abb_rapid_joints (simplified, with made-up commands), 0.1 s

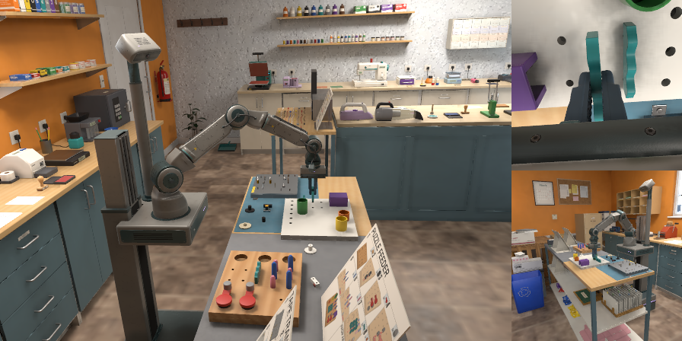R joints -34 53 -27 71 24 62 95, 661 206 87, 0 0 -100, -100 2 0, 9. Torso joints 532. Base. Camera 592 -1513 814, -10 94 -34, 99 9 -4
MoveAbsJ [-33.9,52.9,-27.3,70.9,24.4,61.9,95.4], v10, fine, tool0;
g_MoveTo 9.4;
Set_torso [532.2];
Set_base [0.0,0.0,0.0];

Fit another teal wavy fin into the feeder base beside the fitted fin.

MoveAbsJ [-33.4,47.9,-28.4,73.5,22.9,64.4,94.0], v300, fine, tool0;
g_MoveTo 6.4;
